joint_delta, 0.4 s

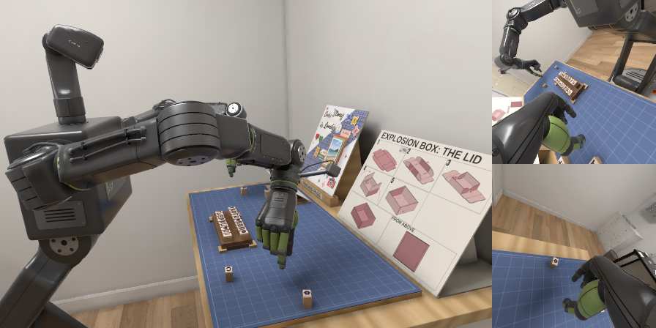R joints 107 22 -121 79 -77 105 -15, 496 -222 79, 0 1 -100, -44 -90 0, 22, tips 15 21 124, 15 73 126, 7 44 74, -10 41 66, -21 39 59. L joints 108 70 -108 95 133 -81 -79, 408 308 125, 0 -1 -100, 18 98 -1, 22, tips 15 -21 124, 15 -73 126, 7 -44 74, -10 -41 66, -21 -39 59. Torso joints 373. Base. Camera 386 -859 456, 6 96 -26, 99 -8 -7

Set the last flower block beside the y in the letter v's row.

R512588461545360422310501t500500500i500501500m500500500r500500500l500500500 L500500500499500499499501t500501500i500499500m500500500r500500500l500500500
